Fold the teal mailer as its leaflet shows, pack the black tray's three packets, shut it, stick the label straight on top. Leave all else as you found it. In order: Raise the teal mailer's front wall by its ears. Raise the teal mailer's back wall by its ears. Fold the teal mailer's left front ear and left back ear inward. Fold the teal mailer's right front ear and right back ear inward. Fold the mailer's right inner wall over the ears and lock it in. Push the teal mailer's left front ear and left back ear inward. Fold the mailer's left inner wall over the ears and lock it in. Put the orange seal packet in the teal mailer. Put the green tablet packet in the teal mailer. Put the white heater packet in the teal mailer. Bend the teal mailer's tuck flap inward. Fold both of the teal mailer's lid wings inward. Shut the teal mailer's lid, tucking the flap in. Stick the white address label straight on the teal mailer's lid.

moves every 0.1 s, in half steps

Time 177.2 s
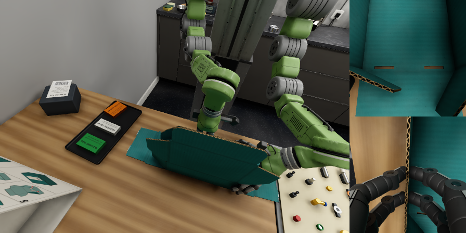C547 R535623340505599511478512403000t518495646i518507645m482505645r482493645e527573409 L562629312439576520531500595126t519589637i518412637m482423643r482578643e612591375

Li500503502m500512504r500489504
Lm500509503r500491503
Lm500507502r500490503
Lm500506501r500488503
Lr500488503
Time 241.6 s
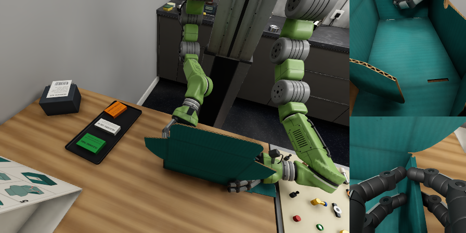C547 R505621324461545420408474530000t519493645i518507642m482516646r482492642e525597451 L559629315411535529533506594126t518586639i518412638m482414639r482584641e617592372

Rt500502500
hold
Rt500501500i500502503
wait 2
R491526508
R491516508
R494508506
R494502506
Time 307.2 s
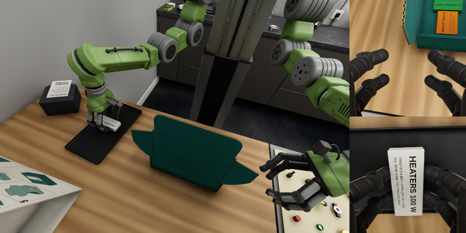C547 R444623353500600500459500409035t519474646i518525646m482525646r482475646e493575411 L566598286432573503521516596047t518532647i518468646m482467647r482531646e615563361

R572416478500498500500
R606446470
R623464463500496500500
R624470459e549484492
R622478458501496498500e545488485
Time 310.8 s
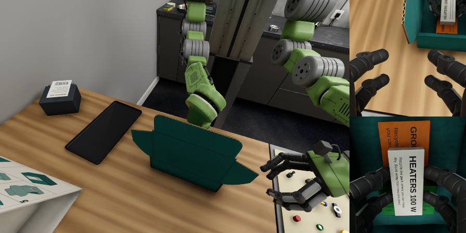C547 R522629321500600500465500406037t519473647i518526647m482526647r482474646e524573398 L567598286432573503521516596047t518532647i518468646m482467647r482531646e615562361

R501486504t500498500i500501500m500501500r500498500
R503440505t500498500i500502500m500502500r500498500
R504390508496500501500t500497500i500502500m500502500r500498500
R508366509484500505500t500495500i500505500m500505500r500495500
R512364508474500511500t500496500i500505500m500505500e513472527 Le499498496
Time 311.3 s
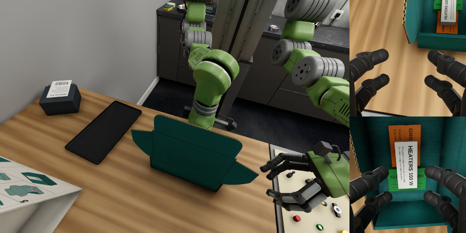C547 R523610322498600495465495407043t519469647i518529647m482529647r482471647e525565401 L567598286432573503521515596047t518532647i518468646m482467647r482531646e615562361

R517364507467500513500
R518364503464500514500
R516366490469500511500
R510370476476500509500i500501500
R503372463484500505500
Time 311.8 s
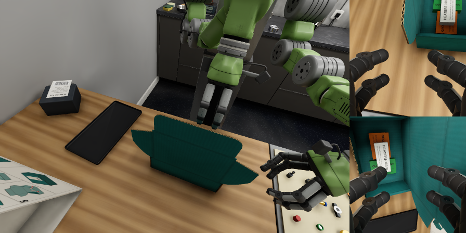C547 R526572318487593466467464413050t519467647i518533647m482533647r482467646e529557405 L567597286432573503521516596047t518532647i518468646m482467647r482531646e615562361

R498382451491500503500e504432439
R485420428495500503500e504462455 Le499506496
R473460412495500503500e491460420
R477486438
R490494478
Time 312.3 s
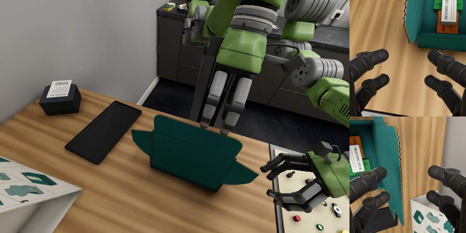C547 R522557301485592464468461414050t519467647i518533647m482533647r482467646e528543388 L567598286432573503521515596047t518532647i518468646m482467647r482531646e615563361

hold
R500498508
hold
hold
hold
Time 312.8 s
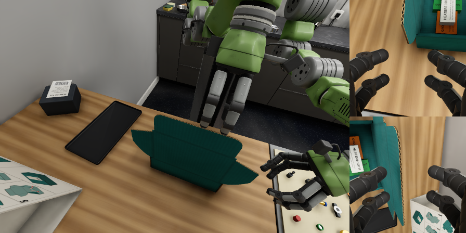C547 R523557301485591462468460414050t519467647i518533647m482533647r482467646e528544388 L567597286432573503521516596047t518532647i518468646m482467647r482531646e615563361

R498502499
hold
hold
R498498506
hold
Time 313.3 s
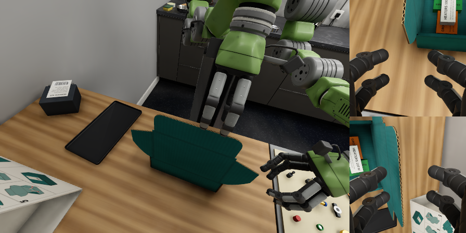C547 R522558301485591462468460414050t519467647i518533647m482533647r482467646e528544388 L567598286432573503521516596047t518532647i518468646m482467647r482531646e615563361

R498506506t500505500i500495500m500495500r500505500
R498516506499498497500
R498524506t500505500i500495500m500495500r500505500
R499528504t500505500i500495500m500495500r500505500
R499528504t500505500i500495500m500495500r500505500
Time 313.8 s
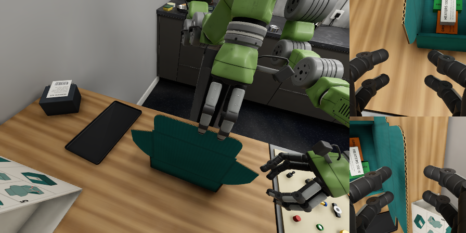C547 R522563301487591462468459414037t519474647i518527647m482527647r482473646e528548390 L567598286432573503521516596047t518532647i518468646m482467647r482531646e615563361

R499526504t500505500i500495500m500495500r500505500
R499522504t500505500i500495500m500495500r500505500
R499518504t500505500i500495500m500495500r500505500
R499512502t500505500i500495500m500495500r500505500
R499510504t500505500i500495500m500495500r500505500
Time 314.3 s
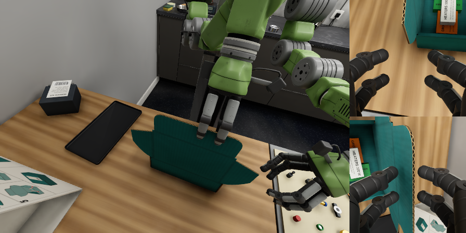C547 R522568301487591462468459414022t519482647i518520647m482520647r482481646e528552391 L567598286432573503521516596047t518532647i518468646m482467647r482531646e615563361

R499506504t500505500i500495500m500495500r500505500
R499502504t500505500i500495500m500495500r500505500
R499500504t500505500i500495500m500495500r500505500
R499502504t500505500i500495500m500495500r500505500
R500502506497500501500t500505500i500495500m500495500r500505500
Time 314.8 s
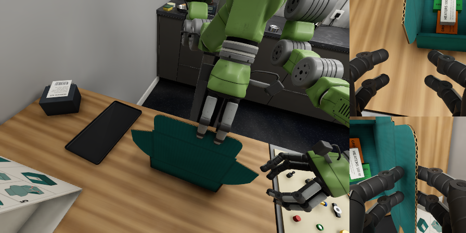C547 R522570301486591462468459414007t519490647i518513647m482513647r482488647e528553391 L567598286432573503521516596047t518532647i518468646m482467647r482531646e615563361

R501500511495500503500t500505500i500495500m500495500r500505500
R506504521491500503500t500505500i500495500m500495500r500505500
R510510535481500507500t499500500i500497500m500497500r500505500
R514516544469500511500t500501500i500498499m500498499r500503500
R515524547455502515500t500509496i500484493m500484493r500512494
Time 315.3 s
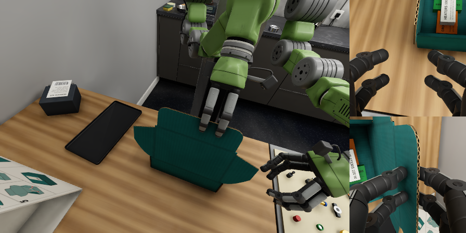C547 R525571308480581445472442424002t518493647i518511647m482511647r482493647e530564401 L567598286432573503521516596047t518532647i518468646m482467647r482531646e615563361

R514532542443502520500t500518490i500472484m500472484r500523486
R512538537438500523500t500523486i500464476m500463476r500530480
R509546530438500525500i500464476r500528481
R504556522436502524500t500520488m500463476r500527482
R500560513438502525500i500465478m500465478r500528481
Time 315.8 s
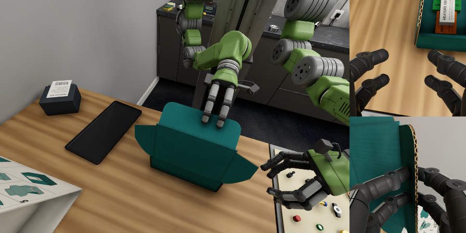C547 R528578316467534412487406469000t518496645i518509646m482509646r482497644e530593432 L567597287432573503521516596047t518532647i518468646m482467647r482531646e615563360

R498560508444500525500i500466479
R499554504450500520500
R498548499457500516500
R501536498471498512500t500521487i500467480m500467480r500529480
hold
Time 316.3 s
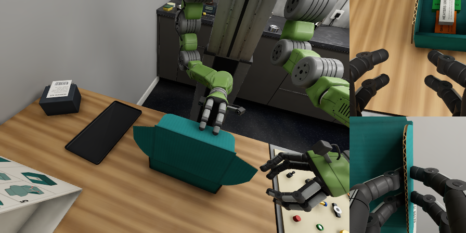C547 R527586316465494406502400506000t518496646i518508645m482508645r482496645e526605446 L567598286432573503521516596047t518532647i518468646m482467647r482531646e615563360

hold
hold
R498502499t500517490i500475487m500475487r500524485
R497494501505502497500t500506497i500491497m500491497r500509496
R496484505526504491500t500499500i500500501m500501500r500499500
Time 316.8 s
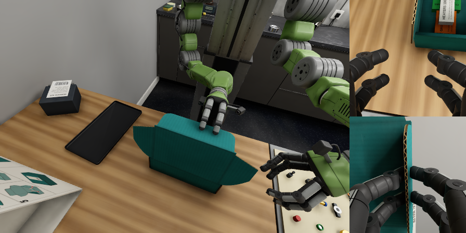C547 R527585316465495406501400505000t518495646i518508646m482509646r482495645e526605446 L567598286432573503521516596047t518532647i518468646m482467647r482531646e615563361

R498478508550502482500t500499500i500501500
R501470511567500475500t500499499i500502499m500501499r500499499
R505460512577498469500t500498499i500501499m500501499r500498499
R507446519579496468500t500493500i500505500m500505500r500493500
R504434533579496468500t500487501i500511500m500512500r500487501
